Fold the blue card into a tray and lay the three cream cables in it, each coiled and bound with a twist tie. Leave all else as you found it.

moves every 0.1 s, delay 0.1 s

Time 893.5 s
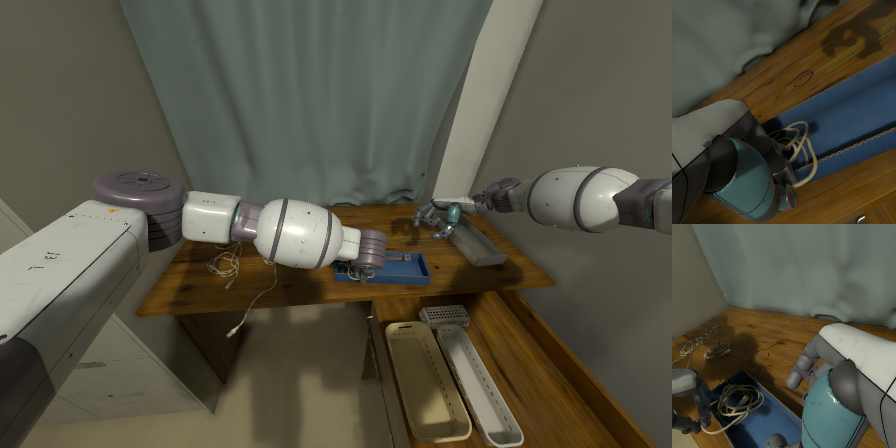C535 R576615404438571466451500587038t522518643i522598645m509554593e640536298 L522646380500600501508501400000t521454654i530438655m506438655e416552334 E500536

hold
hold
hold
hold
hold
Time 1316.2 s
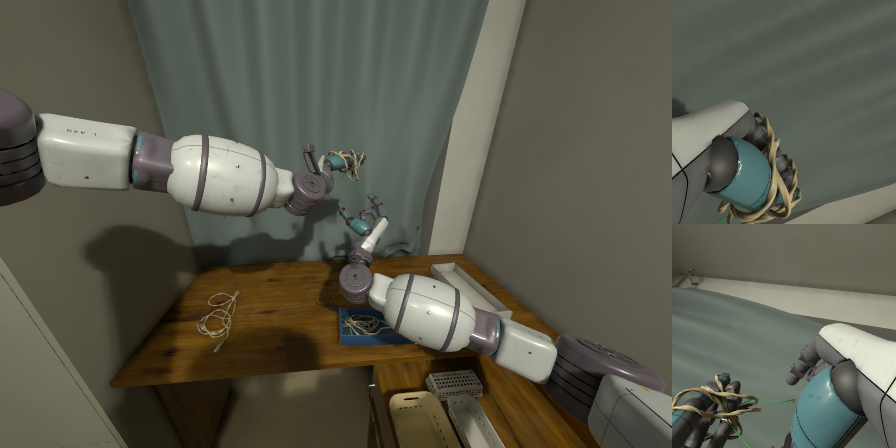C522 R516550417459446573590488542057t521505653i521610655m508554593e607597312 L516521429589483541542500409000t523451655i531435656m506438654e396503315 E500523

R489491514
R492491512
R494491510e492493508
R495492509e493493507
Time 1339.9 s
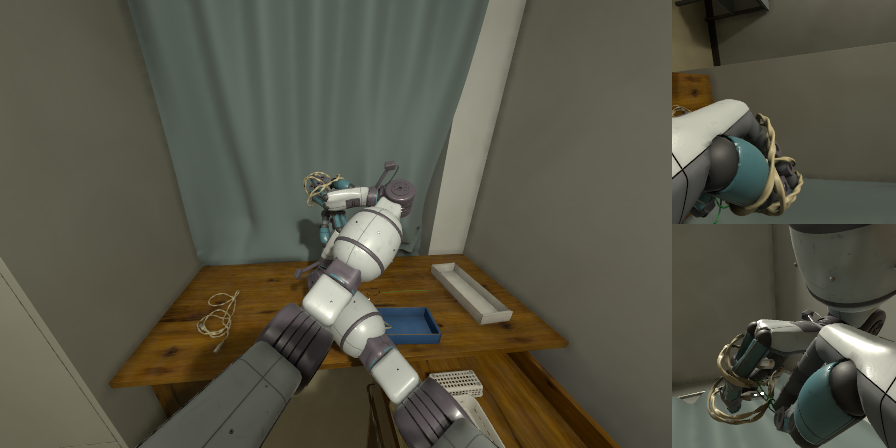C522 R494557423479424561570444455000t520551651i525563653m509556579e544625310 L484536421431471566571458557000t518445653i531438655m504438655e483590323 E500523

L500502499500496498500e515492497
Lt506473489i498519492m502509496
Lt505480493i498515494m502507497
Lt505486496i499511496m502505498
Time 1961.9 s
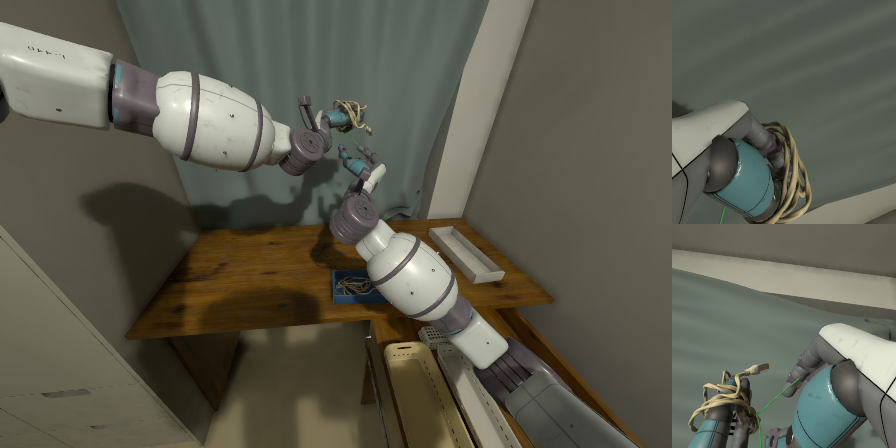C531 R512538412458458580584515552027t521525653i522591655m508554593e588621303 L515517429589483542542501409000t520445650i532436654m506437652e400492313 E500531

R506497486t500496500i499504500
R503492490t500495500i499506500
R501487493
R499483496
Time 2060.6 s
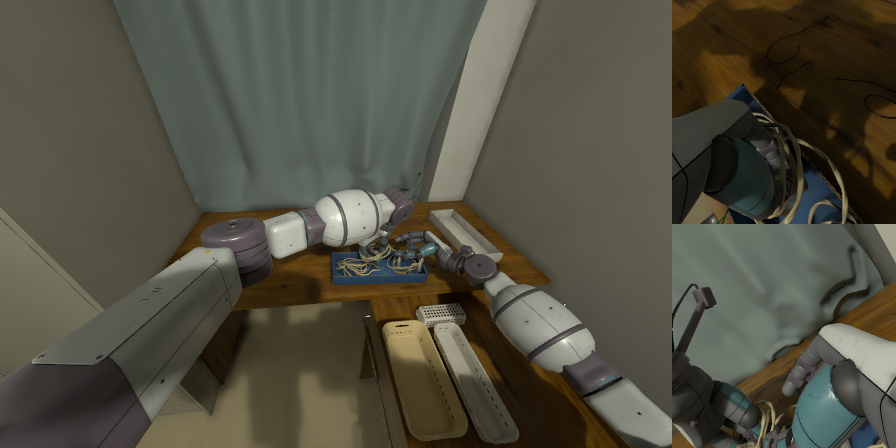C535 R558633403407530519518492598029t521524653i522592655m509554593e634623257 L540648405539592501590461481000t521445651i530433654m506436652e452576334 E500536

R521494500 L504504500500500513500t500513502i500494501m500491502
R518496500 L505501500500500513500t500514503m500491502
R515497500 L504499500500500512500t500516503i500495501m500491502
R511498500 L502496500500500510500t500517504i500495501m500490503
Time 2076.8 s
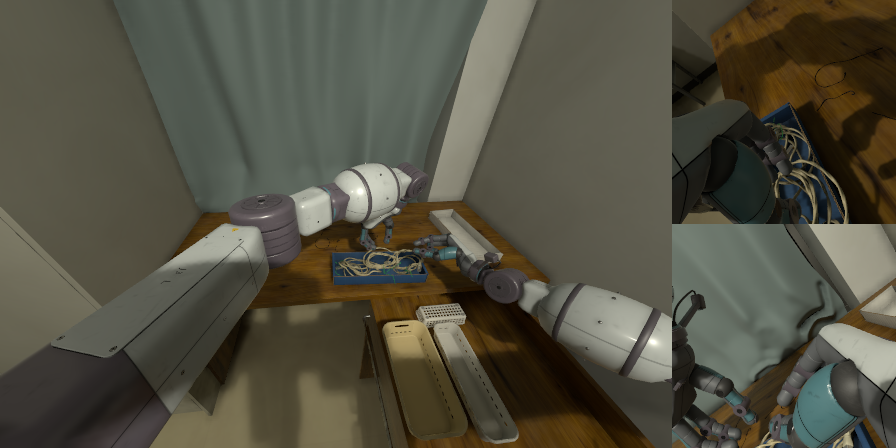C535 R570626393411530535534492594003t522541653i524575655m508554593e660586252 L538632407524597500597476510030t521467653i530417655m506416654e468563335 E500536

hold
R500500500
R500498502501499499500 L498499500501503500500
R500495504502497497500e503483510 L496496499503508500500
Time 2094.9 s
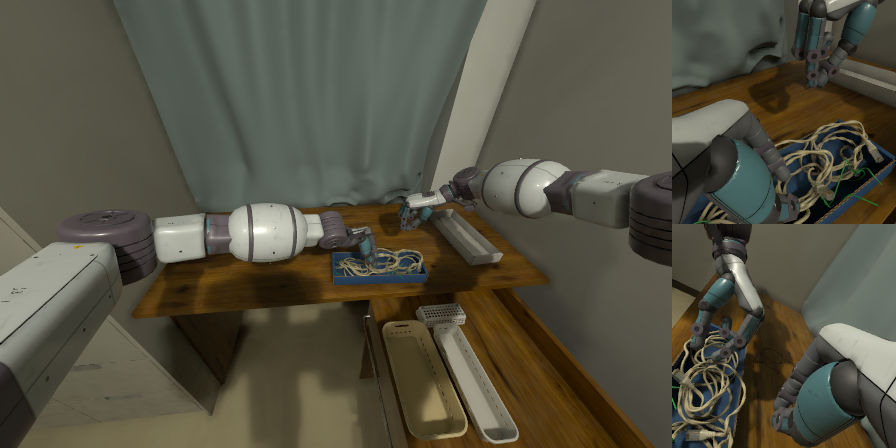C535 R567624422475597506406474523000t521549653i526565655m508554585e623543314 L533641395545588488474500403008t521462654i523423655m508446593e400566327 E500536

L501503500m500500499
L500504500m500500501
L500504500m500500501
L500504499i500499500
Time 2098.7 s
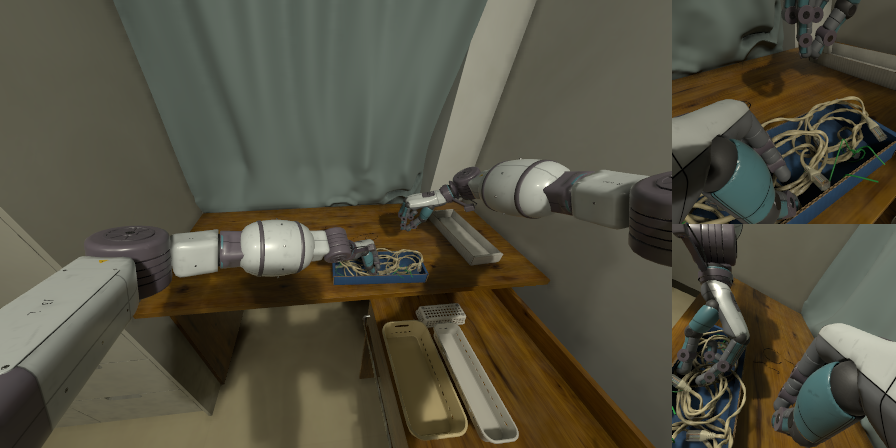C535 R567624422475597506406474523000t521548653i525565655m508554585e623543314 L536654394545588488474500403005t521460653i524424655m508446593e404575326 E500536

hold
Lt500494500i501506500
Lt501493499i501506500
Lt501493499i501506500
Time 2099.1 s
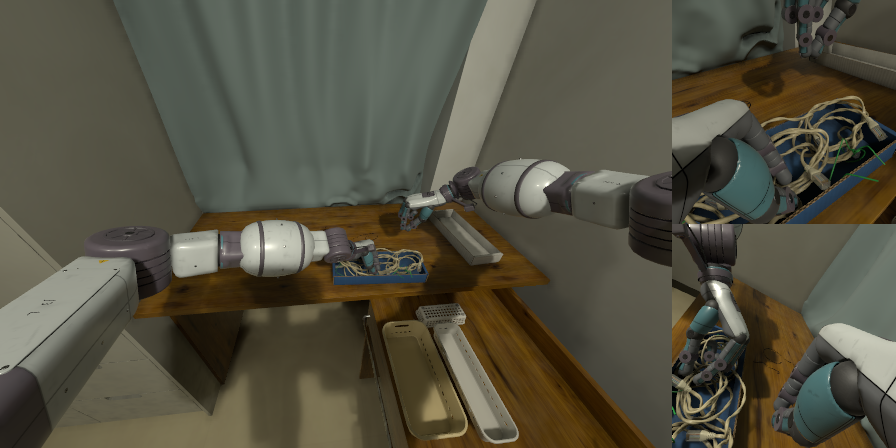C535 R567624422475597506406474523000t521548653i525565655m508554585e623543314 L536655394545588488474500403000t521456654i524428655m508446593e404575326 E500536

Lt501492499i501507499
Li501509498
Lt500497499i500505499
Lt501490497i502512497m500500498
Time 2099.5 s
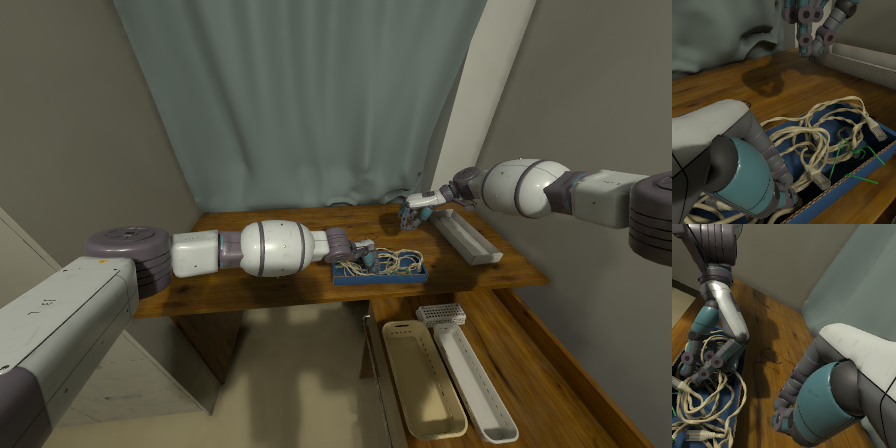C535 R567624422475597506406474523000t521548653i525565655m508554585e623543314 L536655394545588488474500403000t521453654i525431656m508446593e404575326 E500536

Lt502483494i503518494m500501496
Lt502479493i504521493
Lm500500496
Lm500500496
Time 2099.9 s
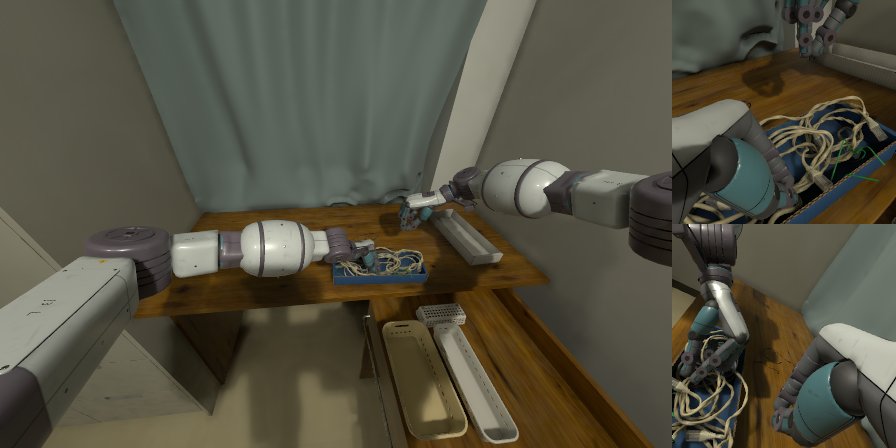C535 R567624422475597506406474523000t521548653i525565655m508554585e623543314 L536655394545588488474500403000t522453654i525433656m509446590e404575326 E500536

Lt500477492i501520492m500500496
Lm500500496
Lm500500496
Lm500500496
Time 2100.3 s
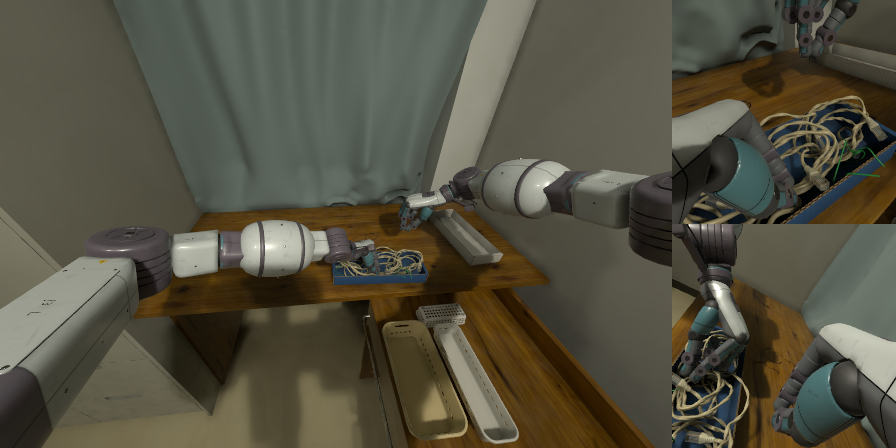C535 R567624422475597506406474523000t521548653i525565655m508554585e623543314 L536655394545588488474500403000t521453654i525435655m509446585e404575326 E500536

Lm500500496
hold
Lm500499498
Lm500498498
hold
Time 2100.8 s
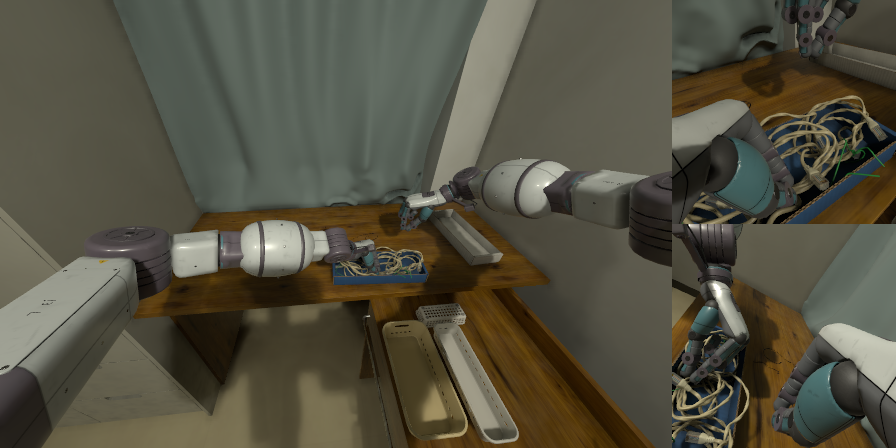C535 R567624422475597506406474523000t521548653i525565655m508554585e623543314 L536655394545588488474500403000t521452654i525434656m509444579e404575326 E500536

hold
L500499500
L500496500
L500492500
L500490500e498491502
L500490500
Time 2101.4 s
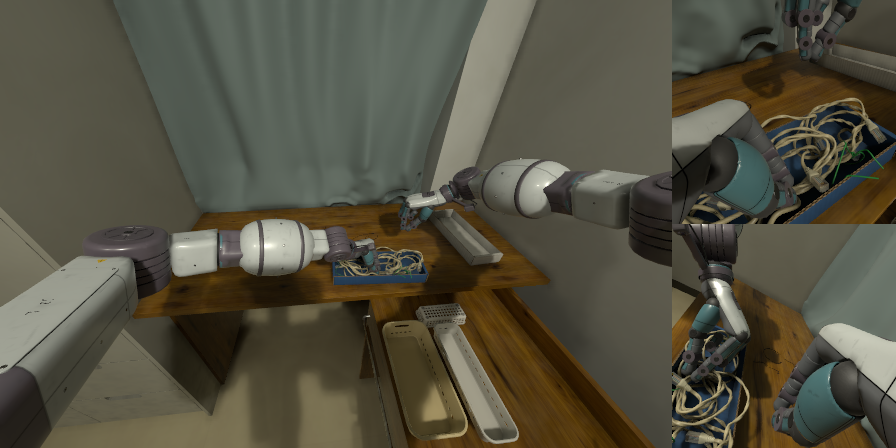C535 R567624422475597506406474523000t521548653i525565655m508554585e623543314 L536653394545588488474500403000t521452654i525434656m509444579e404575326 E500536

L500490500
L500489500
L500489500
L500490499
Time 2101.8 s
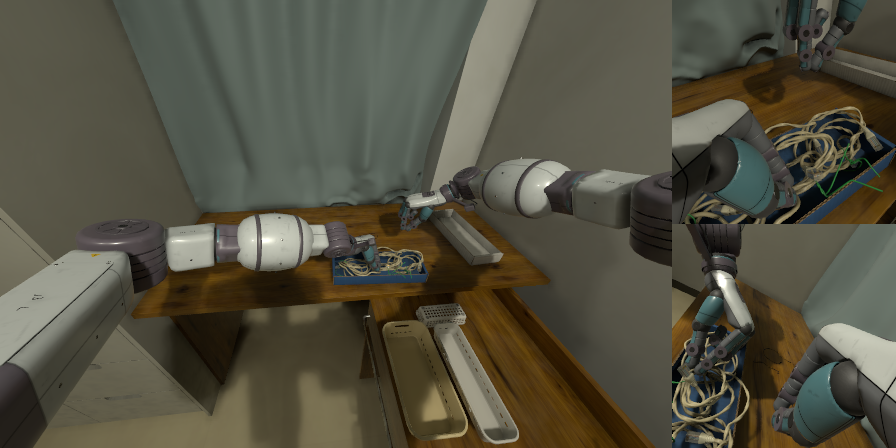C535 R567624422475597506406474523000t521548653i525565655m508554585e623543314 L536649394545588488474500403000t521452654i525434656m509444579e403571327 E500536

L500490500
L500491500
hold
hold
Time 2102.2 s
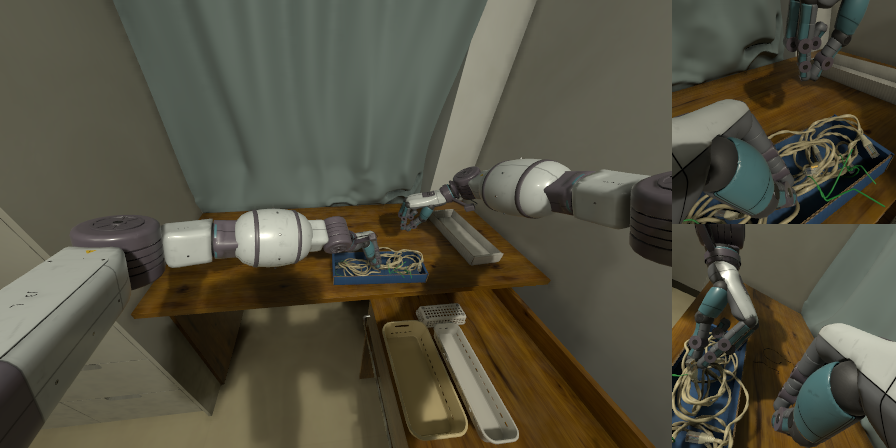C535 R567624422475597506406474523000t521548653i525565655m508554585e623543314 L536644394545588488474500403000t521452654i525434656m509444579e402569327 E500536

L500500500
hold
hold
Rt500502499
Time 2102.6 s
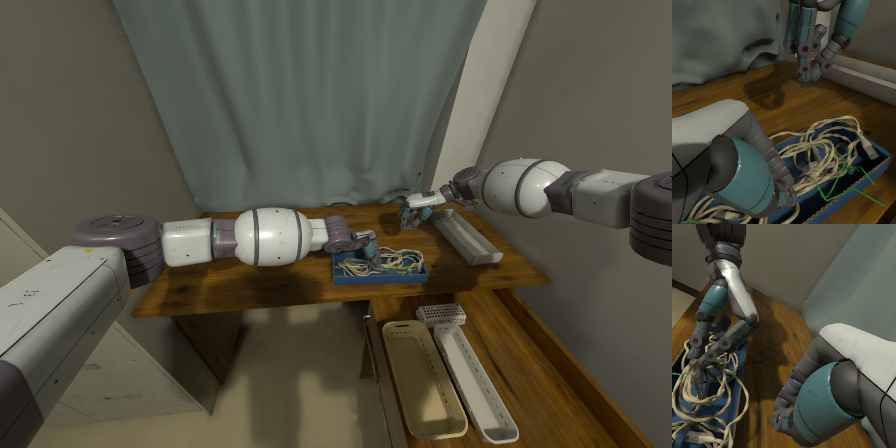C535 R567624422475597506406474523000t521548653i525565655m508554585e623543314 L536644394545588488474500403000t521452654i525434656m509444579e402569327 E500536

hold
L500497500
L500493500
L500490500e499491501
L500490500
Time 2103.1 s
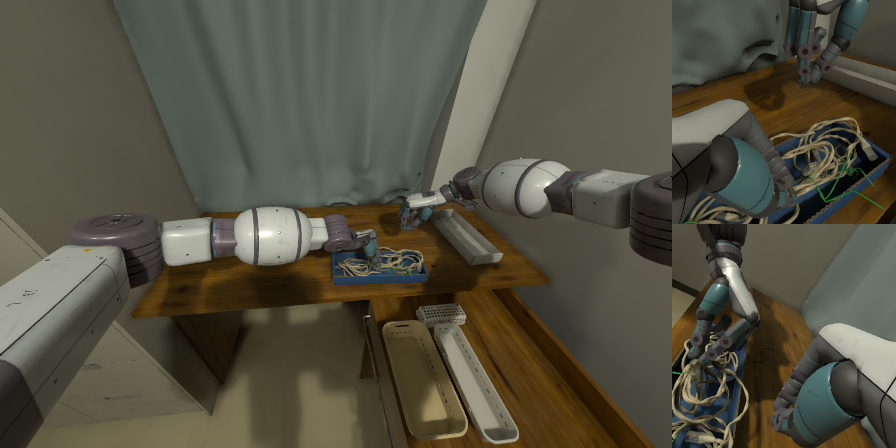C535 R567624422475597506406474523000t521548652i525565655m508554585e623543314 L536643394545588488474500403000t521452654i525434656m509444579e402568327 E500536

L500490500
L500491500
L500493500
hold
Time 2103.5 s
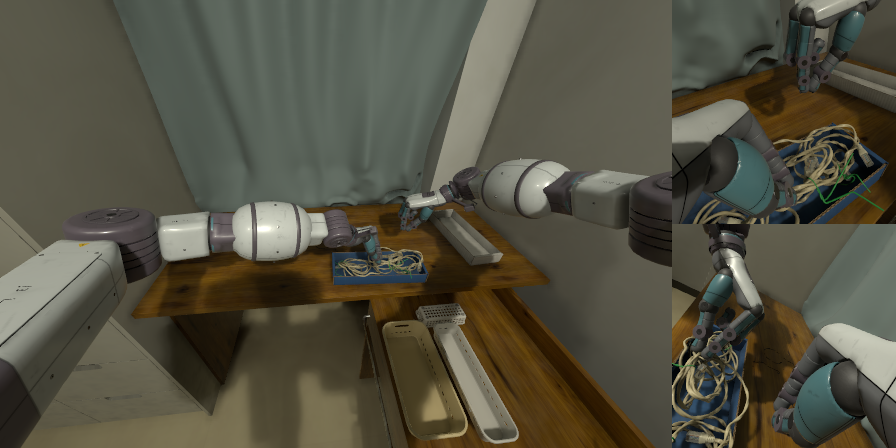C535 R567625422475597506406474523000t521548652i525565655m508554585e623543314 L536639394545588488474500403000t521452654i525434656m509444579e402566327 E500536

hold
hold
hold
hold
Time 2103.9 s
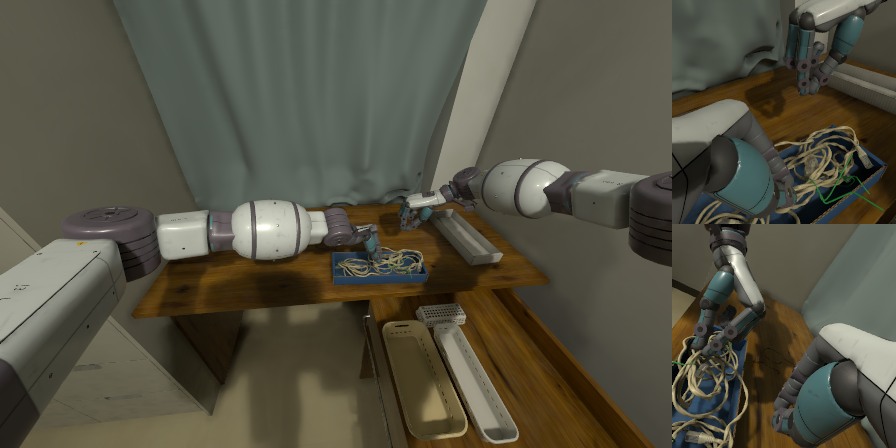C535 R567624422475597506406474523000t521548652i525565655m508554585e623543314 L536638394545588488474500403000t521452654i525434656m509444579e402565327 E500536

hold
R505495500 L499495500
R509491500 L499489501
R512488500 L499486501
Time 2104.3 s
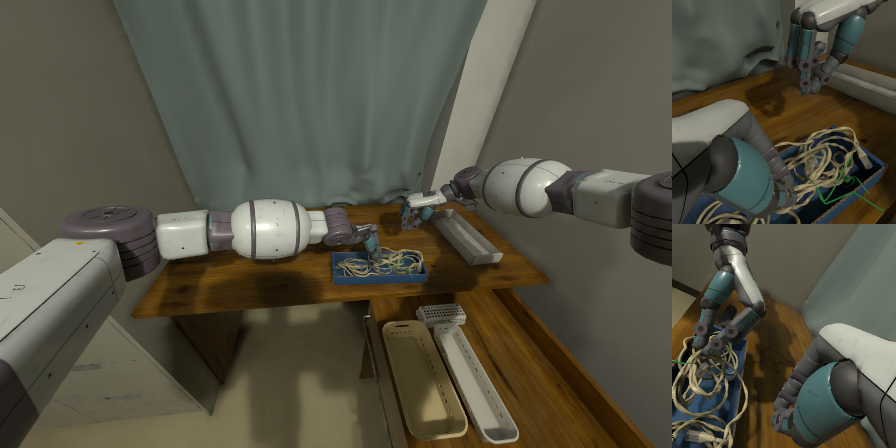C535 R568623422475597506406474523000t521548652i525565655m508554585e623542314 L536637394545588488474500403000t521452654i525434656m509444579e402565327 E500536

R512489500 L500487499
R512489500 L500488500e498490501
R511489500 L500486501e499488501
R511489500 L499486501e498490501
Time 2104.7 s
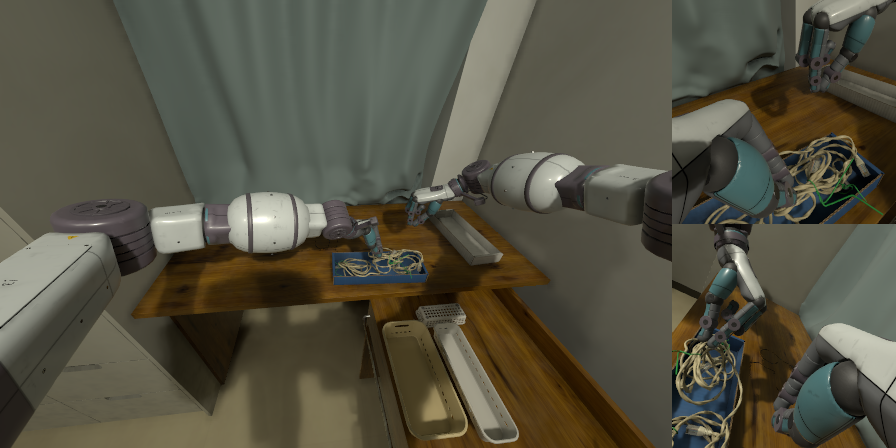C535 R573618422475597506406474523000t521548652i525565655m508554585e625540313 L535631394545588488474500403000t521452654i525434656m509444579e401562328 E500536

R511488500e502491498 L499487500e498492500
R510488499 L499487500e498492501
R510485500 L499483501e498490500
R511487499 L499484500e499490500
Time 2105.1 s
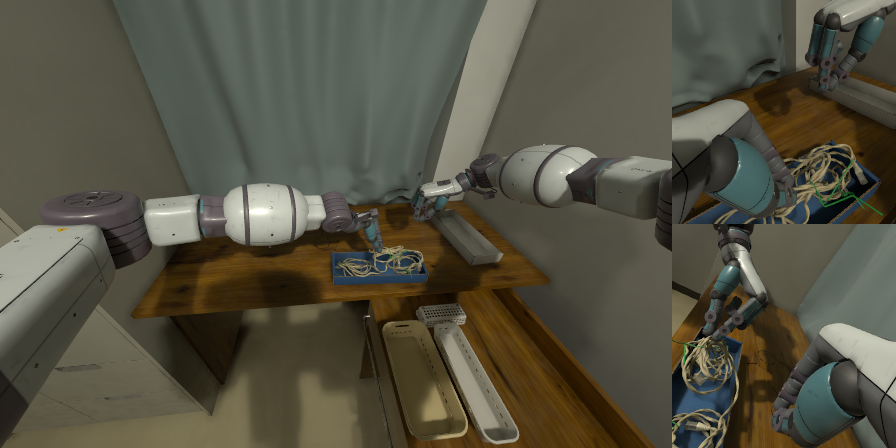C535 R577613422475597506406474523000t521548652i525565655m508554585e626537311 L535625394545588488474500403000t521452654i525434656m509444579e400558328 E500536

R511486499 L500484501
R510486498 L500483501
R510486498 L500483500
R510484498 L499482500
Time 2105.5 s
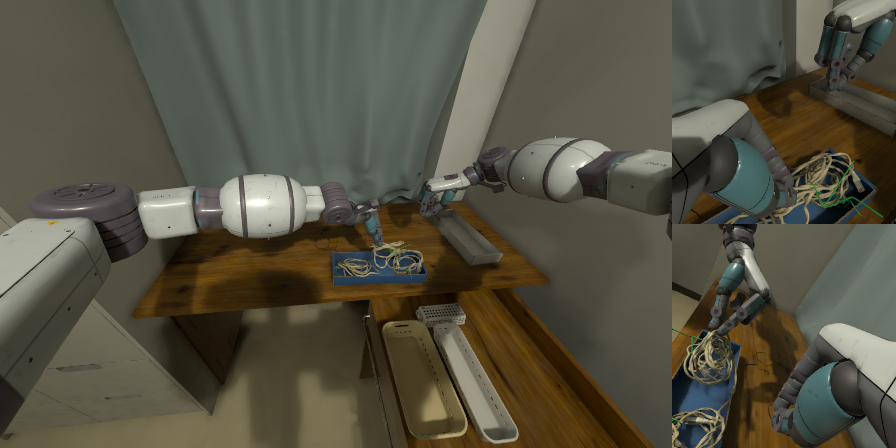C535 R582608422475597506406474523000t521548652i525565655m508554585e628535310 L535619395545588488474500403000t521452654i525434656m509444579e399554328 E500536

R510484497 L499482501
R509485497 L499482501e499487500
R509486498 L500482501
R506490499 L500489501
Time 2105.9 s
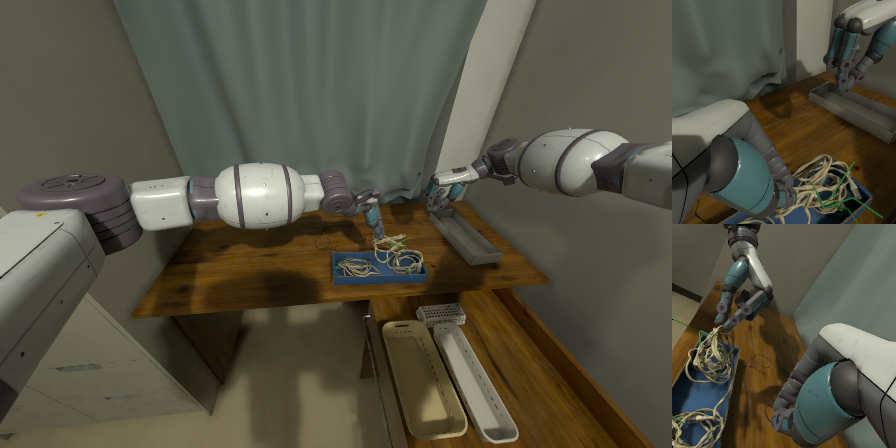C535 R585602421475597506406474523000t521548652i525565655m508554585e630532308 L535612395545588488474500403000t521452654i525434656m509444579e399550328 E500536

hold
hold
hold
L499499500
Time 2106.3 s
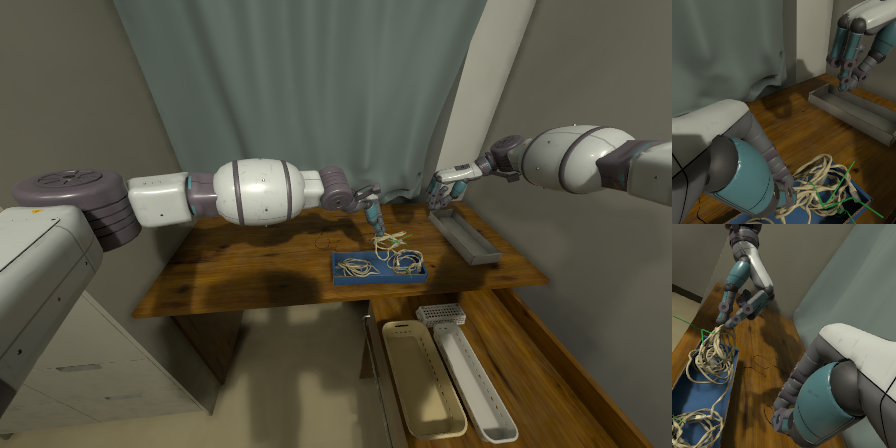C535 R587600420475597506406474523000t521548652i525565655m508554585e630531308 L535610395545588488474500403000t521452654i525434656m509444579e399548328 E500536

hold
R500500499 L500499499
R500500499 L500499499
hold
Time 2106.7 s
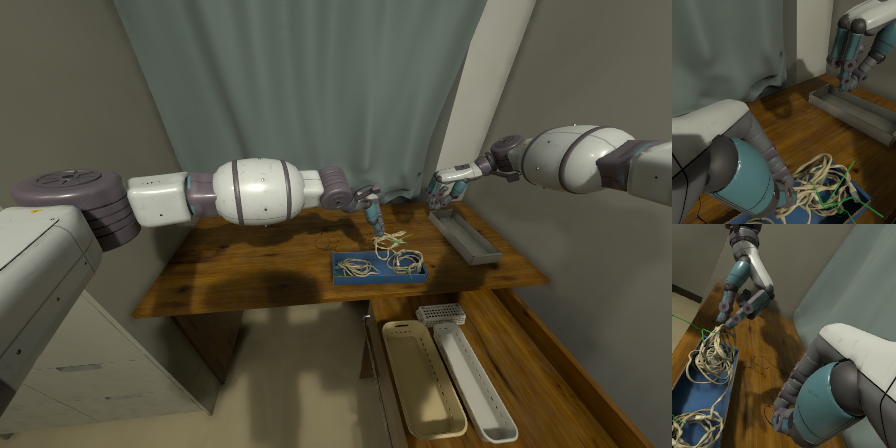C535 R587600420475597506406474523000t521548652i525565655m508554585e630531308 L535609395545588488474500403000t521452654i525434656m509444579e398548328 E500536

hold
L500489501
Rt500503500 L500478502
L499473502500499500500
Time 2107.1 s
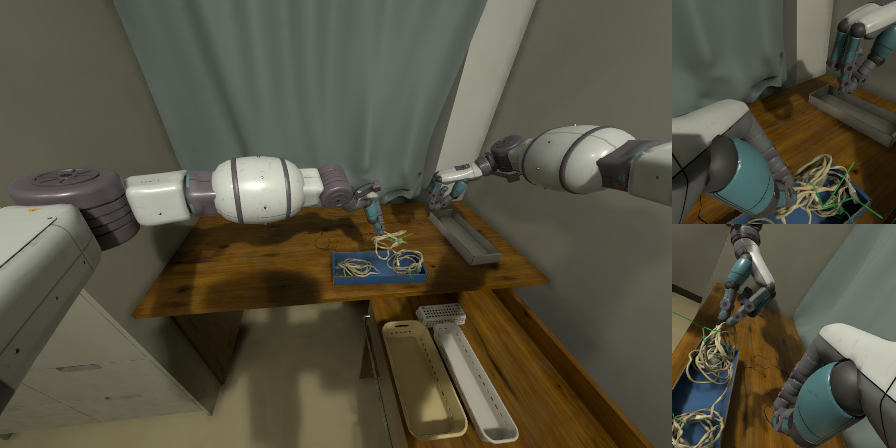C535 R587600420475597506406474523000t521548652i525565655m508554585e630531307 L534606395545588488474500403000t521452654i525434656m509444579e398548328 E500536

L498477501500497500500e499485500
L497482500500494500500
L496485500500490500500
L494490498499487499500
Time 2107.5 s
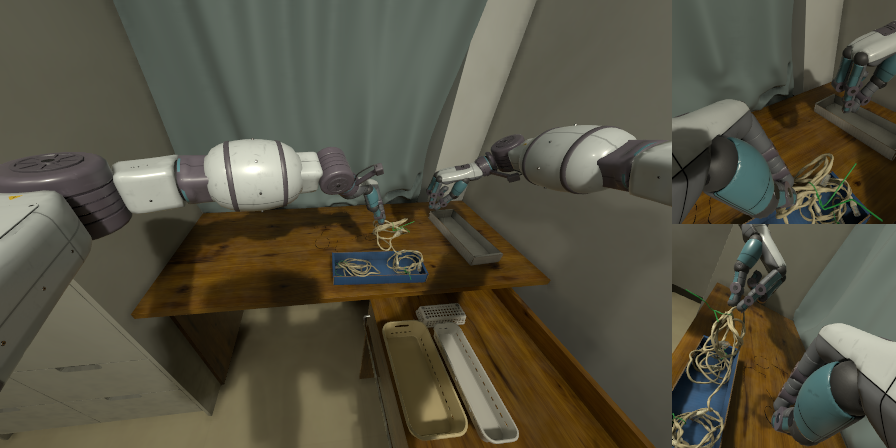C535 R587599420475597506406474523000t521549653i525565655m508554585e630531307 L534597396546588491480500402000t521452654i525434656m509444579e397542327 E500536

L493492497500484499500
L492494497500483500500
Rt500502499 L493494497500482500500e503495501
L493494497500482499500e503494501
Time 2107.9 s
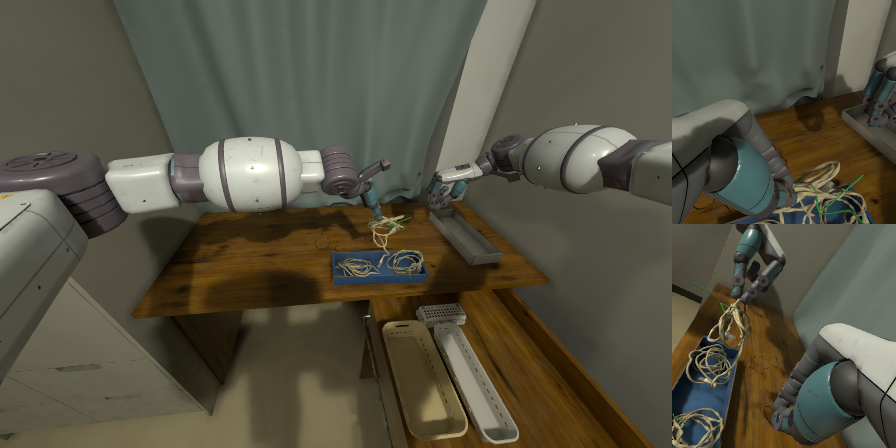C535 R587599420475597506406474523000t521549653i525565655m508554585e631531307 L531594395548588500500500400000t521452654i525434656m509444579e397541327 E500536

L494495496500482499500e506495502
L493496497500482500500e508496504
L493495497500482500500e509496504
L493496497499482500500e512496505
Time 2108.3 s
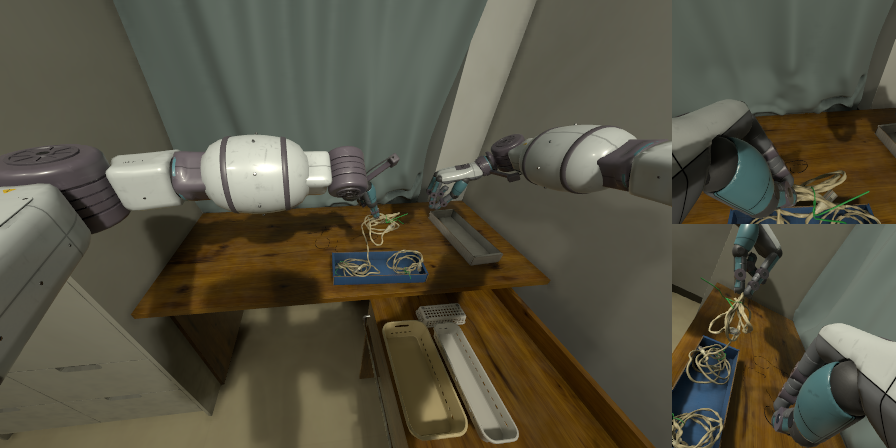C535 R587599420475597506406474523000t521548653i525565655m508554585e630531307 L527591395548587515530500404000t521452654i525434656m509444579e398539328 E500536

L494494497499482500500
L494496496499482500500
L494496496500482500500
L494495497500482500500e517494506
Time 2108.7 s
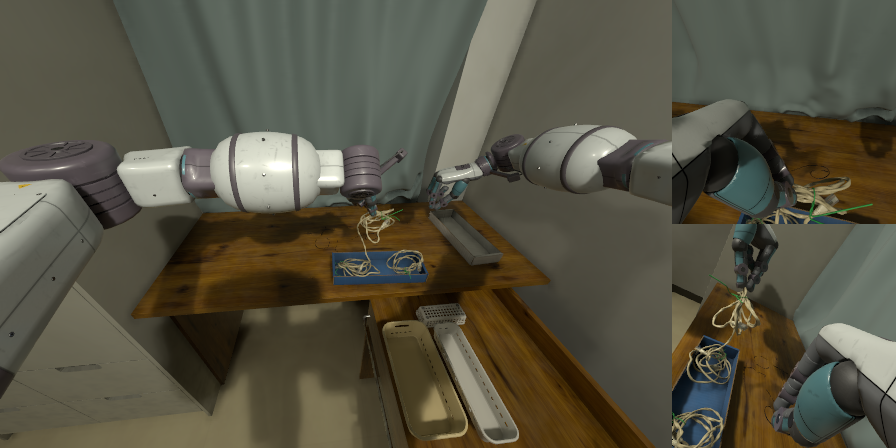C535 R587599420475597506406474523000t521548653i525565655m508554585e630531307 L524589394544586526553498415000t521452654i525434656m509444579e403538329 E500536

L494495497499483501500
L496497498499489501500
hold
hold
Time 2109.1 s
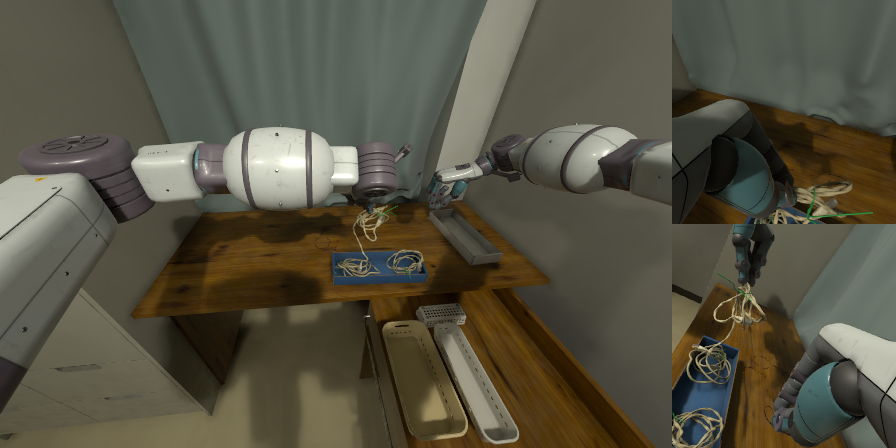C535 R587599420475597506406474523000t521548653i525565655m508554585e630531307 L522587393538586534569498427000t521452654i525434656m509444579e408536331 E500536

hold
hold
hold
L501501501
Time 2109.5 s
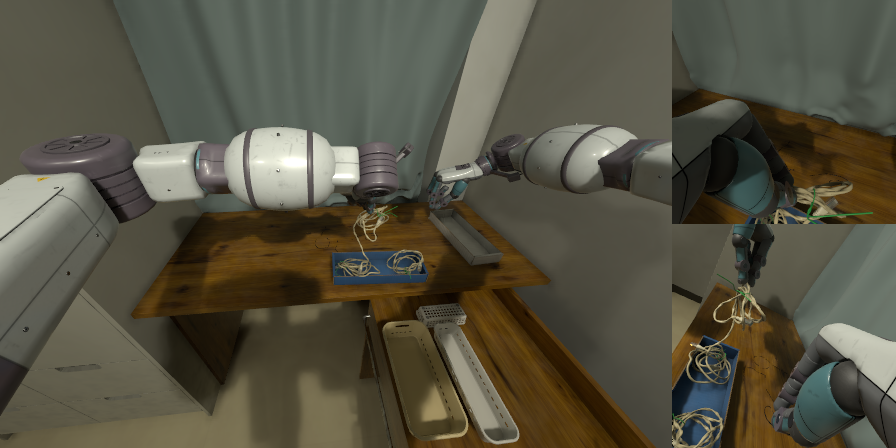C535 R587599420475597506406474523000t521548653i525565655m508554585e631531307 L522587393538586533569498427000t521452654i525434656m509444579e409536331 E500536

hold
hold
hold
L500500500
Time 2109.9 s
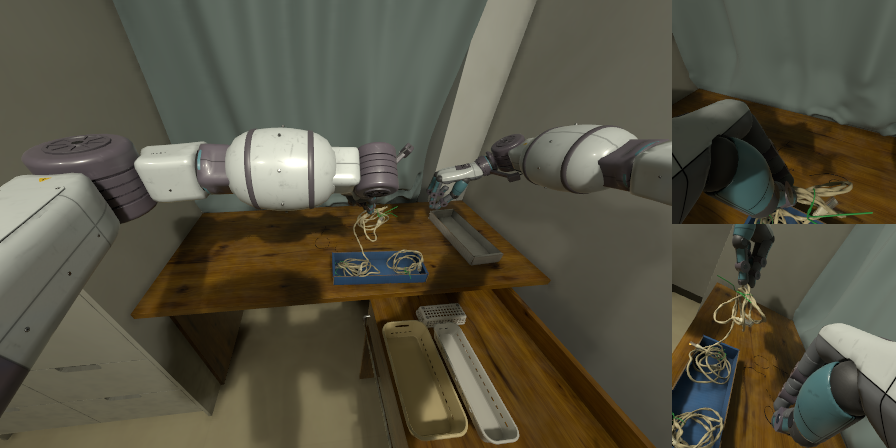C535 R587599420475597506406474523000t521548653i525565655m508554585e631531307 L522588393538587533569498427000t521452654i525434656m509444579e409536331 E500536

hold
R499500500
R497501500500501501500
R492502500500501503500
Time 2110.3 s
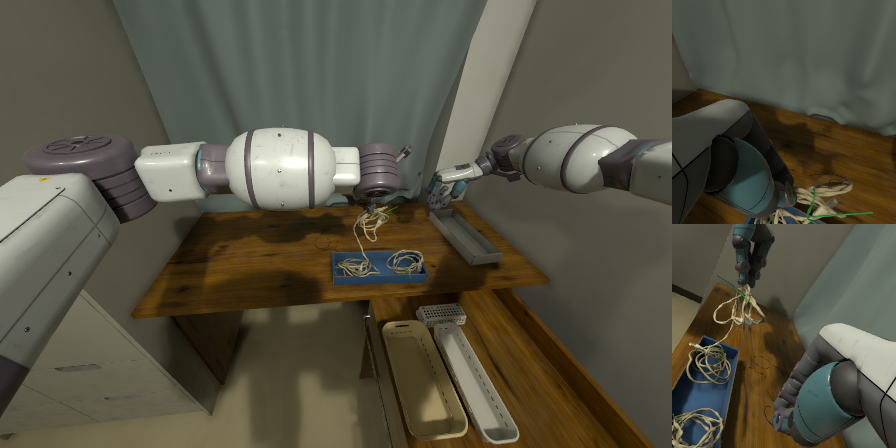C535 R587599420475597506406474523000t521548653i525565655m508554585e631531307 L522588393538587533569498427000t521452654i525434656m509444579e409536332 E500536

R488504500500502505500
R482505500499503508500
R478505501498505510500
R474505500498506511500
